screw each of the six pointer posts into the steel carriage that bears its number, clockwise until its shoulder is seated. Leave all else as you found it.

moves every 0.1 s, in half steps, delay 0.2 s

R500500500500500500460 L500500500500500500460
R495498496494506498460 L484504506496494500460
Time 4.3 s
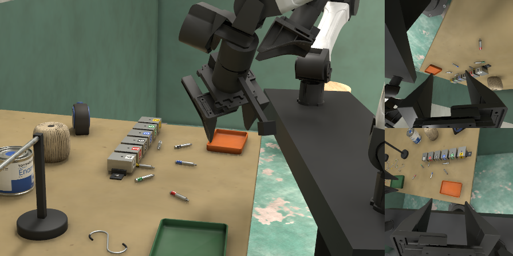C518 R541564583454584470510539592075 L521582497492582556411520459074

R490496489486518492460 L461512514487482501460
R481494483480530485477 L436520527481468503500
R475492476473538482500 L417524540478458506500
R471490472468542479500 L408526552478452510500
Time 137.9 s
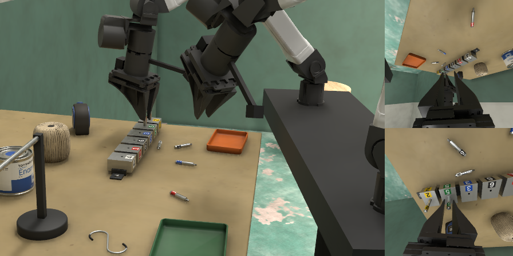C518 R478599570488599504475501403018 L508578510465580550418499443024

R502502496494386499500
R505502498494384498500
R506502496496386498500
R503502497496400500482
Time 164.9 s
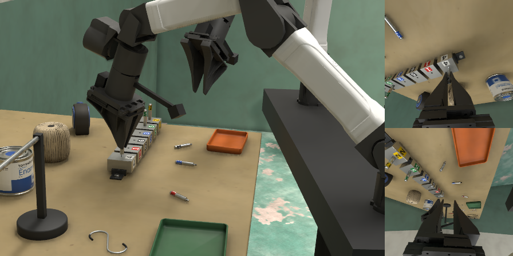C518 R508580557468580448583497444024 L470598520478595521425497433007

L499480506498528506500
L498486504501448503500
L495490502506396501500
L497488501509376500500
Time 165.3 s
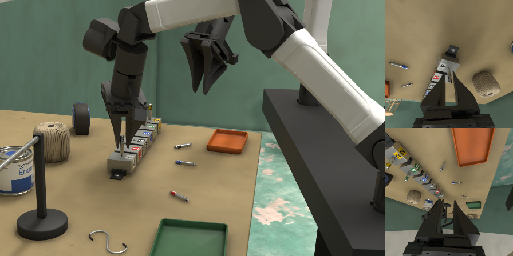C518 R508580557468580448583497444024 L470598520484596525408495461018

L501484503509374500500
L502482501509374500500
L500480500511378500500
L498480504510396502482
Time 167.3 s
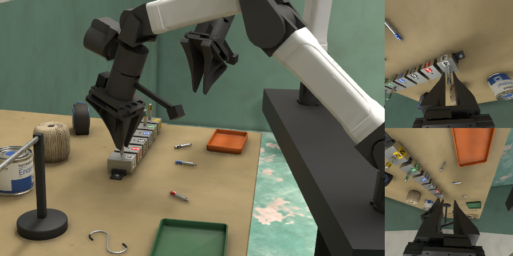C518 R508579557468579448583497444024 L470598520471595507477500403018

L498492504504474502500
L499496508498558504500
L497500507496608505500
L497500507496622505500
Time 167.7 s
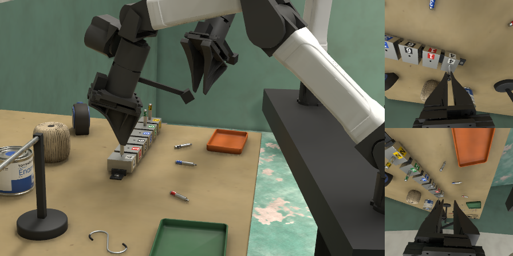C518 R508579557468579448583497444024 L470597520469595500509502400007

L500496511496626505500
L499492508496624505500
L500492509493622506500
L500492509493604506511
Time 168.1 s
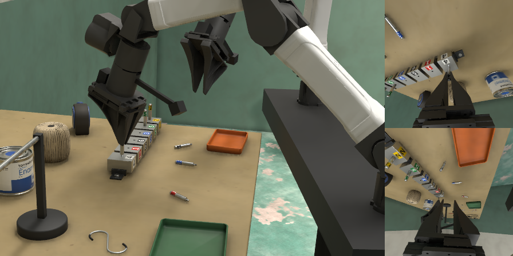C518 R508579557468579448583497444024 L470597520477595521425497434007

L498494506496528505500
L498498504502446501500
L499502502507394499500
L502500501510380498500
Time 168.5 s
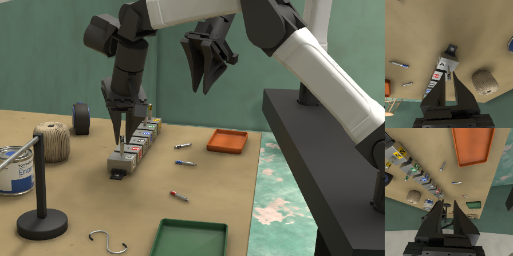C518 R508579556468579448583497444024 L470596520483595525409494460018

L501488503510374498500
L500478504511376500500
L498476504510380502500
L497482503508400501482
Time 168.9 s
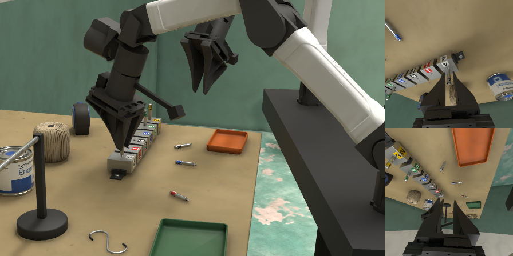C518 R508579556468579448583497444024 L470598520471595509468500405018

L496488505504474502500
L497498507498558504500
L498500510496608505500
L496500509496622505500
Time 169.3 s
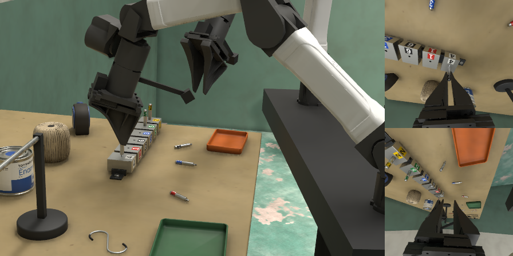C518 R508579556468579448583497444024 L471597520470595499509502400007

L496496509496626505500
L496492509496626505500
L497492512495622507500
L498492510495604507511
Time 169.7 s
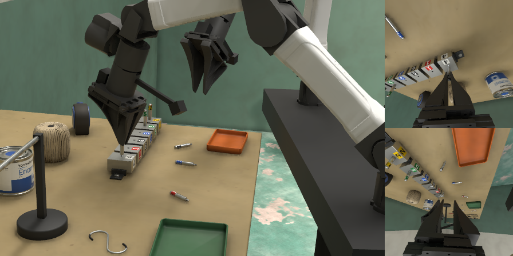C518 R508579556468579448583497444024 L470597520476595518433497426007

L497494507498530506500
L496498505501448503500
L497500503504396502500
L497500503506380501500
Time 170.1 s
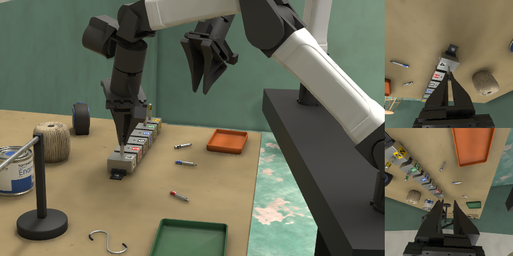C518 R508579556468579448583497444024 L470597520483595525412496452007

L497496503506376501500
L497492503507374499500
L497490503509378500500
L497492503508390501500
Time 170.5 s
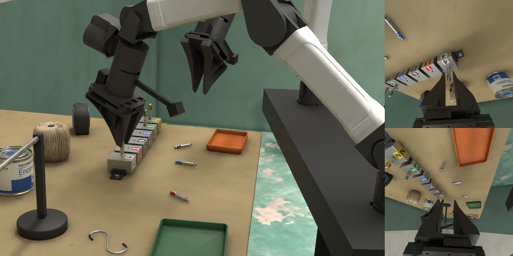C518 R508579556468579448583497444024 L470597520470595507478501402018

L499500502504428500500
L499504502500470500500
hold
hold
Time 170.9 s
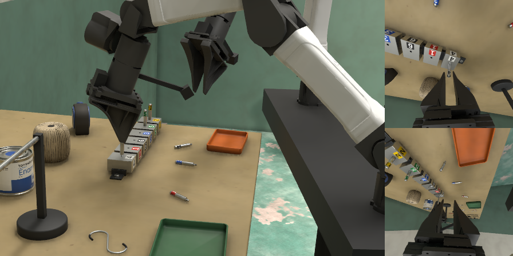C518 R508579556468579448583497444024 L470595520469595496529505405018

L501518503496544498482
L502526505494590499500
L504526506491620500500
L504512502489624504500
